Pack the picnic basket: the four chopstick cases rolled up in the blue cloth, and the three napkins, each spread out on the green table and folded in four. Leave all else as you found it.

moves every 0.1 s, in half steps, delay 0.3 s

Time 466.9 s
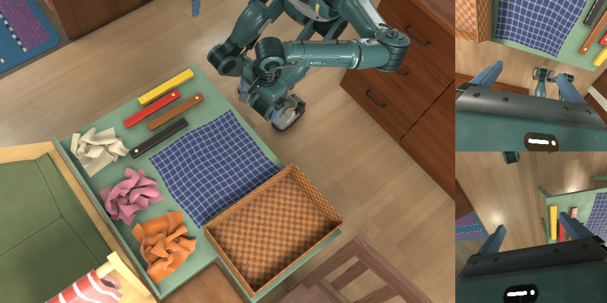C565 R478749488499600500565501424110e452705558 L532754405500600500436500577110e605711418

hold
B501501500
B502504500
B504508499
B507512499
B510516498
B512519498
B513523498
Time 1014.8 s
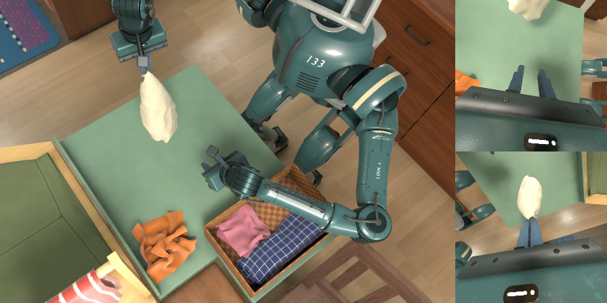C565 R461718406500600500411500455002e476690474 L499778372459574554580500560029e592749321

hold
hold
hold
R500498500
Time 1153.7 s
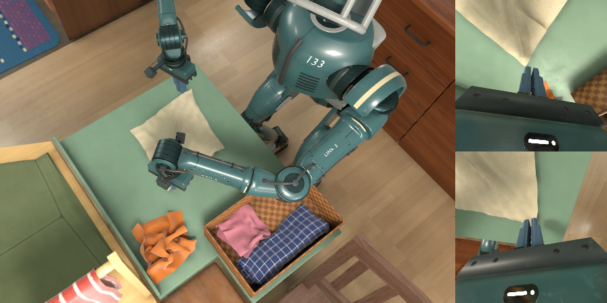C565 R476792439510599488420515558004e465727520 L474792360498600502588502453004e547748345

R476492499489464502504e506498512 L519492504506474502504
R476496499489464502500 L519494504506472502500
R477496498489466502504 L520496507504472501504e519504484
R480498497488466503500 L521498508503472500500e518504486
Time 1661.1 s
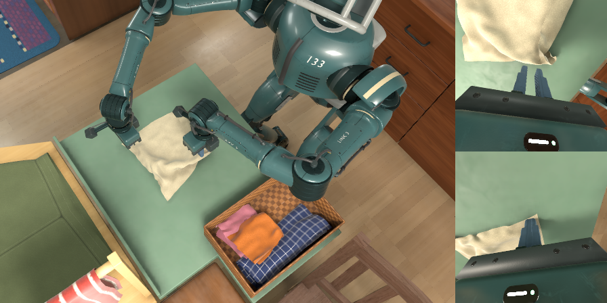C565 R438802396500600500437500577000e461732466 L495789385499600499576501564017e554723340

L516508529501468498500
L511508525500472500500
L509508519500480500500
L505506511500490500500
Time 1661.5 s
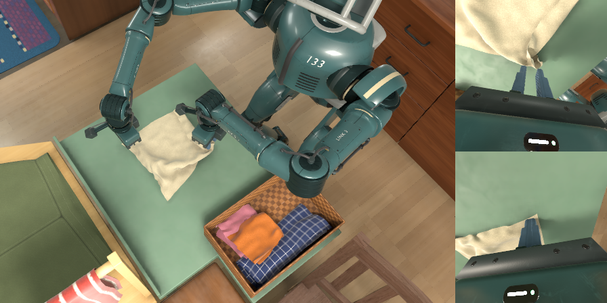C565 R438802396500600500437500577000e461732466 L499791393500600499554501584021e552722342

L502502504500496500500
L500500503
L500500500
hold
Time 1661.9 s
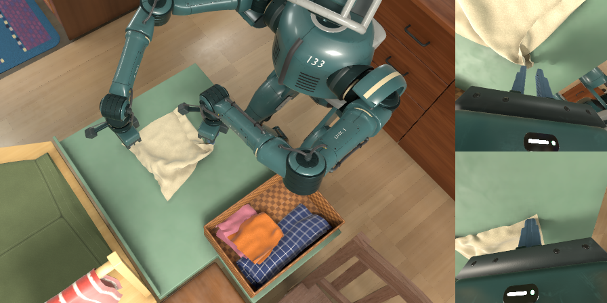C565 R438802396500600500437500577000e461732466 L501792397500600499540501592021e551722343

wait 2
L500504500
L499506502
L497512500
L497518500501498498500
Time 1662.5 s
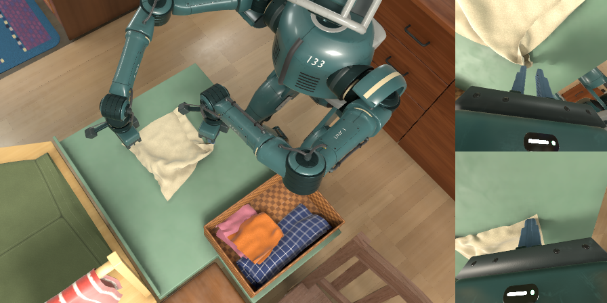C565 R438802396500600500437500577000e461732466 L501792398499600499540501592021e551722343

L497522500e495506504
L498522503500500500497
L498522503
L497520500
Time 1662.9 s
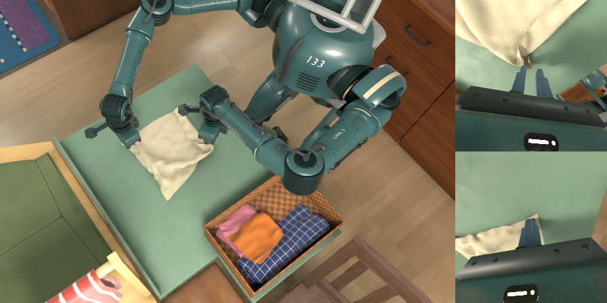C565 R438802396500600500437500577000e461732466 L501795398500600500539500592021e550724344

L497514500
L497508500
hold
L500502500
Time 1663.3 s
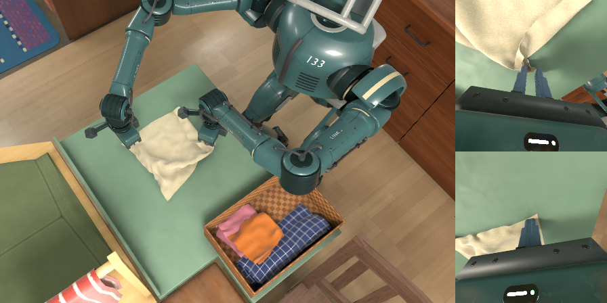C565 R438802396500600500437500577000e461732466 L501799398500600500539500592018e549726344

hold
hold
L500500500500500500491
L500500500500500500491
L500500500500500500492
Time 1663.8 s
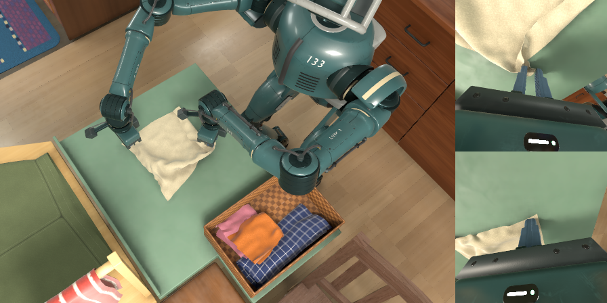C565 R438802396500600500437500577000e461732466 L500800398500600499539501592018e548726345

L498502499500500500495
hold
hold
L500500500
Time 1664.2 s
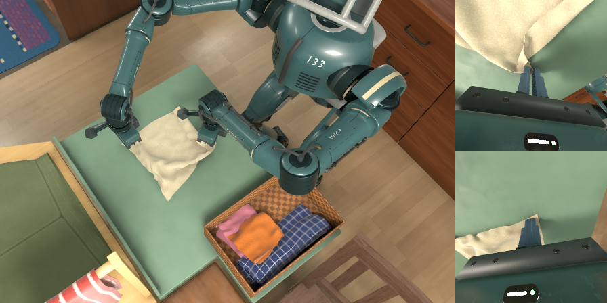C565 R438802396500600500437500577000e461732466 L501800398500600499539501592006e548726345

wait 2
L500498500501502498500
L503494500501508498500
L506490499500516500500
L508484499502524501500
L511480498502530501500
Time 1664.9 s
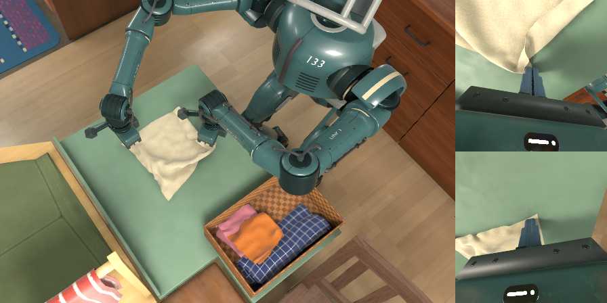C565 R438802396500600500437500577000e461732466 L501800398500600500540500592002e548726344

L514480498500532500500
L511484498500534500500
L510488497500536500500
L509490494500536500500e509490494
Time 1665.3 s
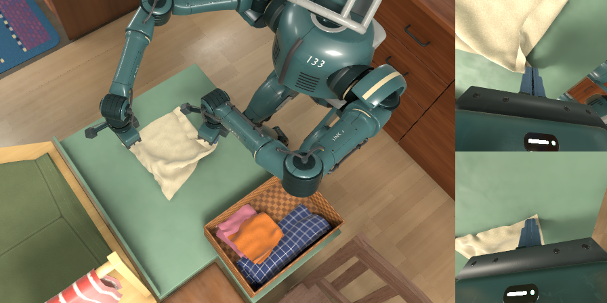C565 R438802396500600500437500577000e461732466 L503797398500600500555500584002e550725343

L509492494500536500500
L508494496500534500500
L508494496501534498500
L508494496500534500500
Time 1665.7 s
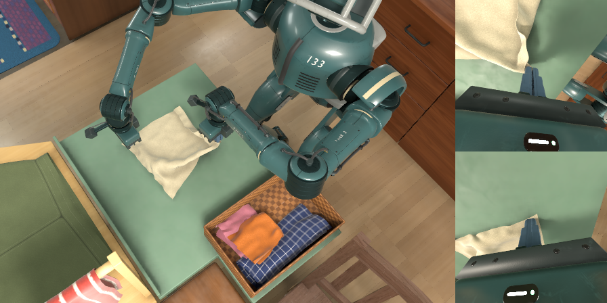C565 R438802396500600500437500577000e461732466 L505794397500600500575500567002e552724341

L508494496500536500500
L508494496500536500500
L506496495500534500500
L506498495500534500500
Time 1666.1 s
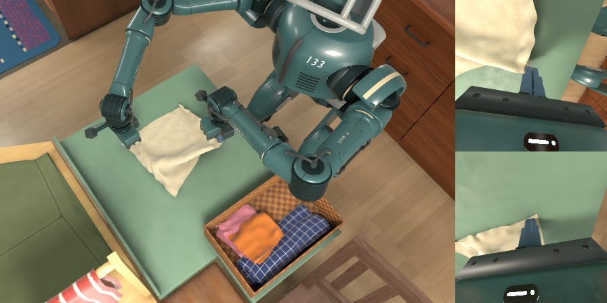C565 R438802396500600500437500577000e461732466 L507792397500600500589500545002e554724340

L505498496500536500500e506496495
L505498496500536500500
L506498495500536500500
L505498494500534500500
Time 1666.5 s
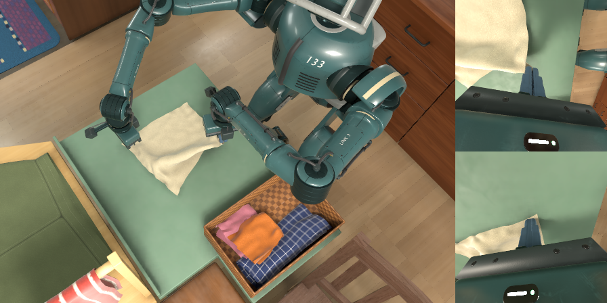C565 R438802396500600500437500577000e461732466 L509791396500600500598500520002e555724338

L504500495500534500500
L502500494500536500500
L503502492502536501500
L503502492502534501500
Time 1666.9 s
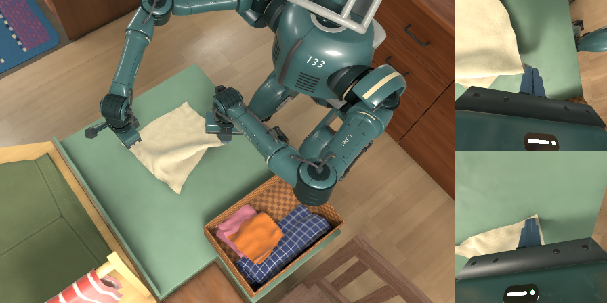C565 R438802396500600500437500577000e461732466 L510791395500600500600500493002e557724337

L504502495500534500500
L504502495500536500500e505496496
L502504494500534500500
L502504494500534500500
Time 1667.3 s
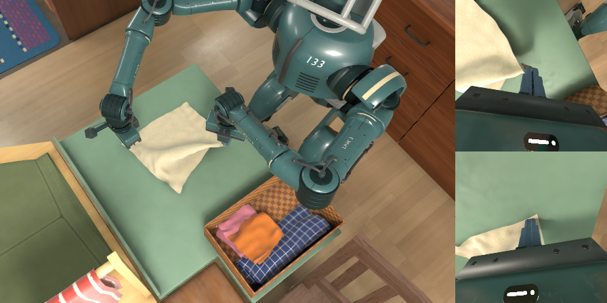C565 R438802396500600500437500577000e461732466 L511791393500600501594500467002e558726336

L502504494500536500500
L502504494500536500500
L502506494500534500500
L502506494500534500500
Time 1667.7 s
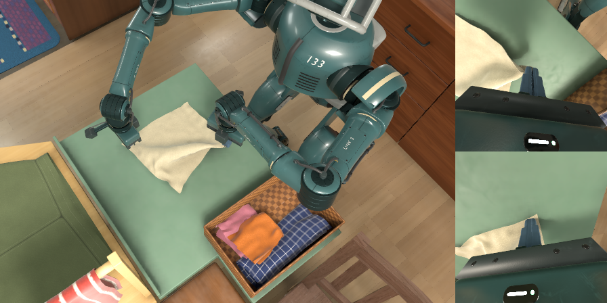C565 R438802396500600500437500577000e461732466 L511792392500600500582500443002e559726335

L502506494500534500500
L502508494500534500500
L502510494502534501500
L502512494502536501500e505502496
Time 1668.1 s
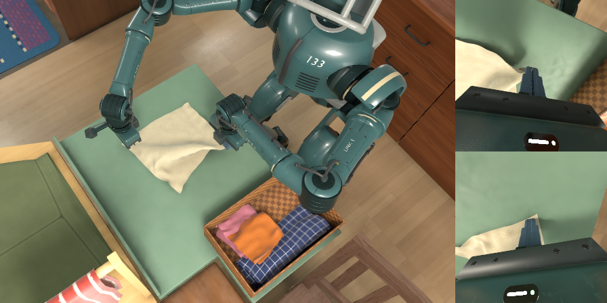C565 R438802396500600500437500577000e461732466 L512793391500600500564500424002e560728334

L501514496500536500500
L499514494500532500500
L500514493500526500500
L501512496500518500500
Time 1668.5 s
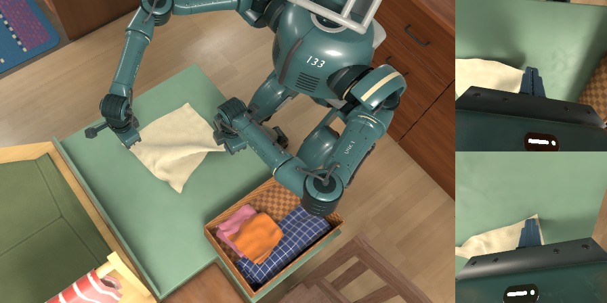C565 R438802396500600500437500577000e461732466 L512795390500600501542501409002e561729333

L501508498500512500500
hold
hold
hold
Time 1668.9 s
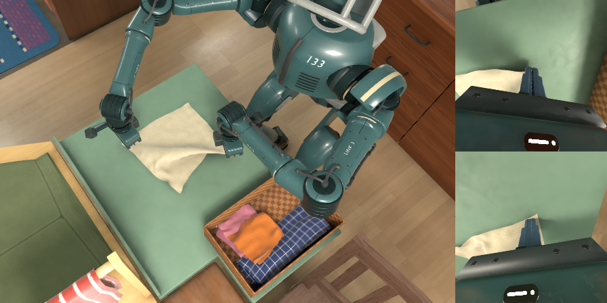C565 R438802396500600500437500577000e461732466 L513797389500600500523500403002e561731333

L498502499
L498504499
L500508500
L500512500
L503516500
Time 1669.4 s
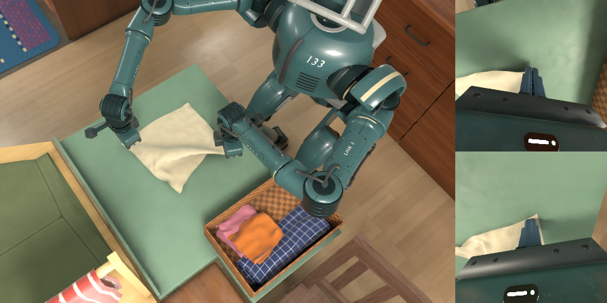C565 R438802396500600500437500577000e461732466 L513798388500600500521500402002e561731333

L504516498
hold
L501502498500500500515
hold
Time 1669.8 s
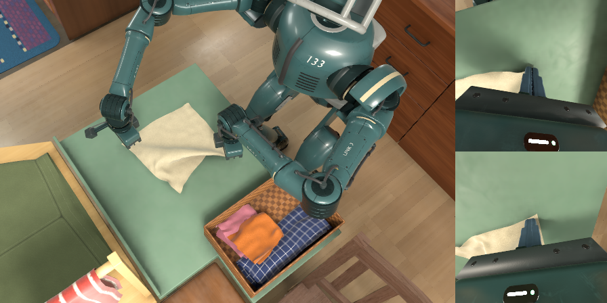C565 R438802396500600500437500577000e461732466 L513801388500600500521500402002e561732333

L500500500
L500498500
hold
hold
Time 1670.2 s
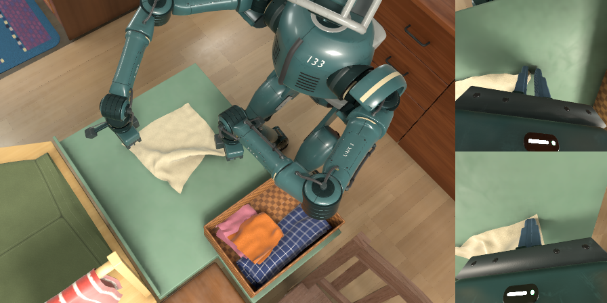C565 R438802396500600500437500577000e461732466 L513801388500600500521500402017e562733332

R499500502 L500492500
R499490502 L501484498500496500500
R500474503 L503470500500490500503
R504460505 L504460498500486500500
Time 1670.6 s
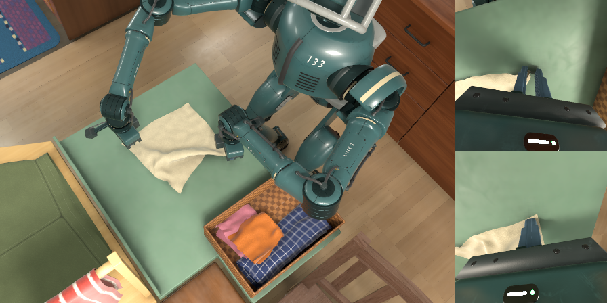C565 R438802396500600500437500577000e461732466 L513801388500600500521500402017e562733332

R513466517501502498500 L495464489498480499500
R523478527501504498500 L488476479498472499495
R536488536500506500500 L477488471500470500500e507488498
R544490545500506500500 L469494465500472500497
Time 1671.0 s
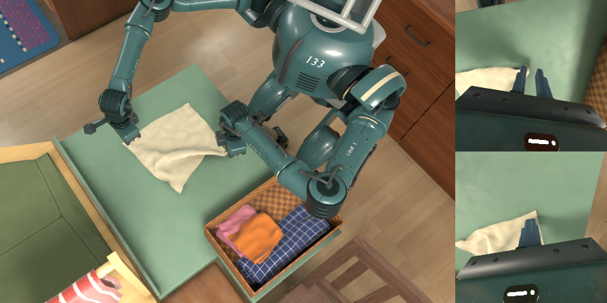C565 R438798397500600500437500577000e461729467 L514795388500600500527500404020e563730332

R547494547500506500500 L464496461500474500500
R548496545500508500500 L461498462500474500500
R550498544501508498500 L458498462500474500500
R551498545501508498500 L457500464498474499497
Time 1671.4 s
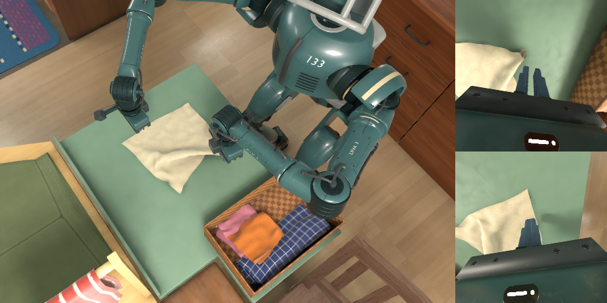C565 R447794406500600500440500580000e460725477 L509791381500600500549500413012e564727331

R552502543501508498500 L454502464498472499500
R553504539501508498500e503490540 L452506467499468502500
R554508535501506498500e503492530 L451512469499468502500e478504516
R556512531500506500500e502498524 L448520472500468500493e473506520
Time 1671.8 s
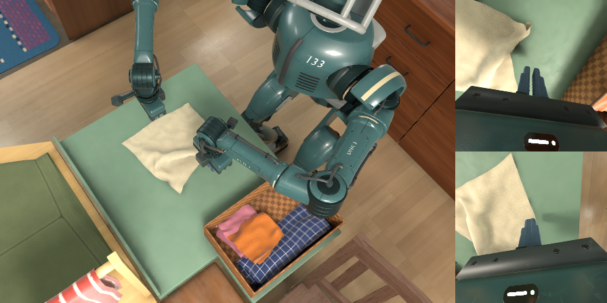C565 R457793416500600500445500584000e459723488 L500791373501600500565500424007e563728332

R558520530500508500500e501502518 L445524477500468500500
R555522526500508497500e502502511 L447528478499470502500
R550522519500506497500e500506507 L451528482499474502500
R541520515500506500500 L458526486499478502500
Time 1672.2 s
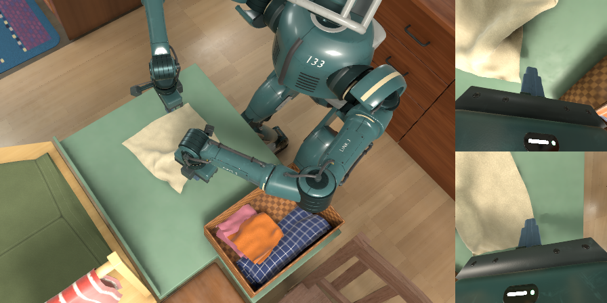C565 R469796424499600500450500586000e460722495 L489794366501600501582500442000e558730336

R530514510 L470518490499484502500
R518510506 L482512494499490502500
R508504503
L497502500500500500500
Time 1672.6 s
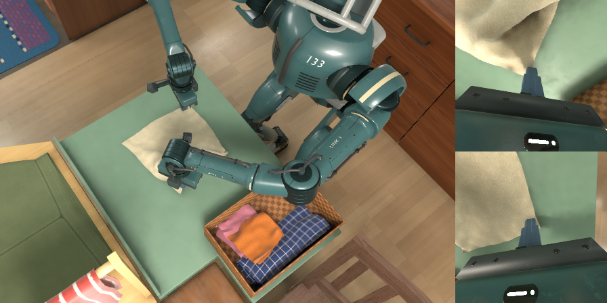C565 R479800428500600500454500589000e460723497 L479799362500600500591500458000e551734341

hold
hold
hold
R500504500 L500504500
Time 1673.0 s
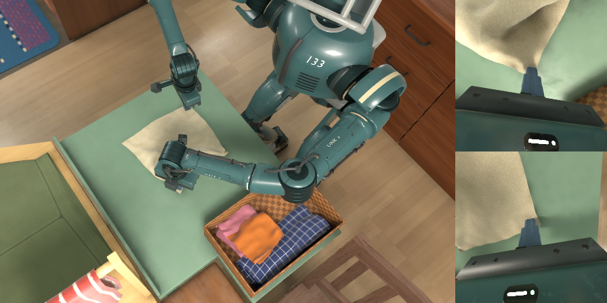C565 R481801429500600500454500589000e460723497 L477800362500600500592500461000e549735343

R500508500 L500508500
R500510500 L500510500
R500508500 L500510500
R500508500 L500512500
R501510498 L500514500
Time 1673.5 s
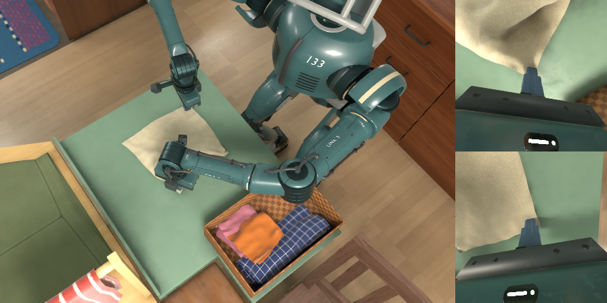C565 R481802428500600500454500589000e459724497 L477801362500600500592500461000e549736343

L500512500
L500510500
hold
hold
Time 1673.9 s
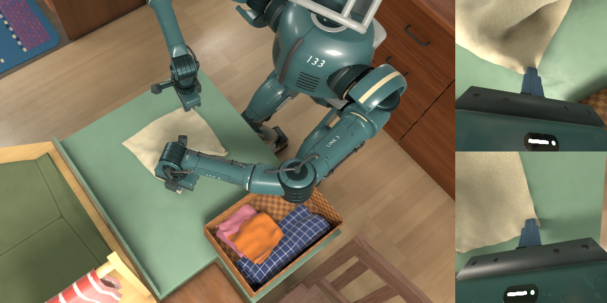C565 R481803428500600500454500589000e459724496 L477802362500600500592500461000e549736343

R500508500 L498508499500502500500
R500506500 L496508495500506500500
R500504500 L493506492500510500500
L493506490500512500500
L493506490500510500500
R499504502 L493506490500510500500
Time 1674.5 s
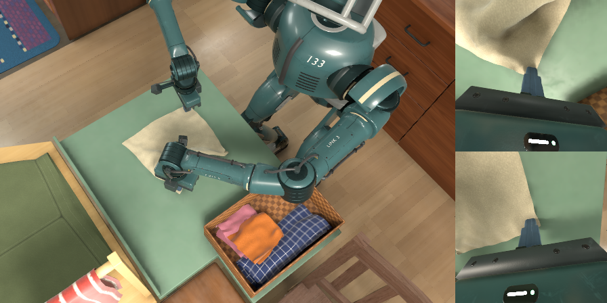C565 R481803428500600500454500589000e459724496 L477802361500600500591500459000e549736343

L493506490498510499500
L493506490498510499500
L493506490500512500500
R500504503 L493506490500512500500
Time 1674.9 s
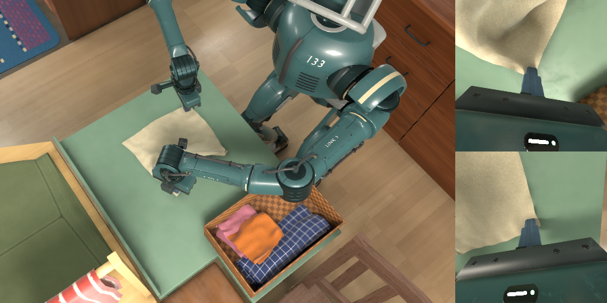C565 R481803428500600500454500589000e459724496 L475802360499600500588501452000e548737344

L493506490500510500500
L493506490500510500500
L493506490500510500500
L493506490500510500500
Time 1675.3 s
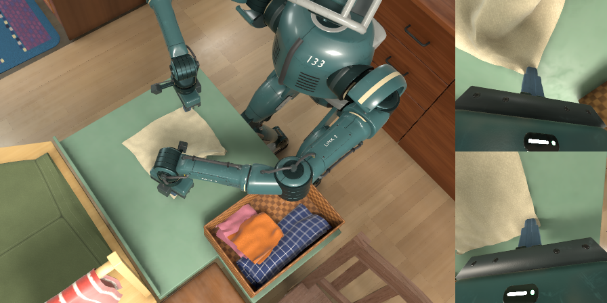C565 R481803428500600500454500589000e459724497 L474802358500600500584500445000e547738345

L493506490500512500500
R500506503 L493506490498512499500
L495506494498508499500
hold
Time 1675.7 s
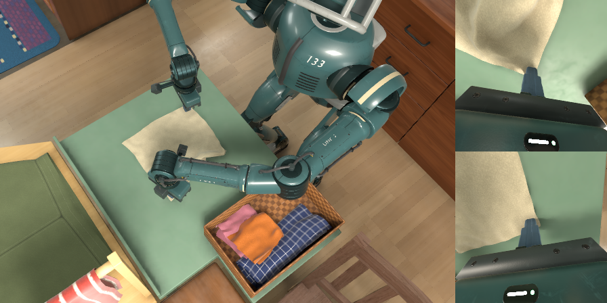C565 R481803429500600500454500589000e459724497 L472802356500600500579500439000e546738346

hold
L500502497
L501494498
L503480500
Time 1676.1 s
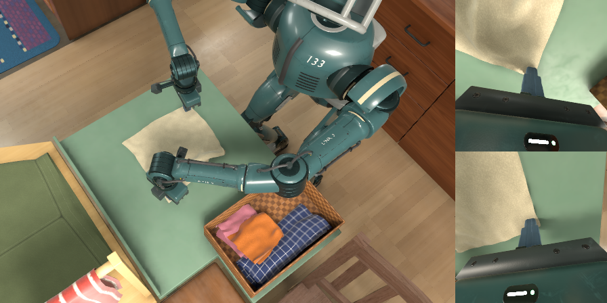C565 R481803429500600499454500589000e459724497 L471802355500600500576500435000e545739347

L506470505
L519474514502502501500
L532484524500504500500
L539492528500506500500
L539496531500506500500e521486478
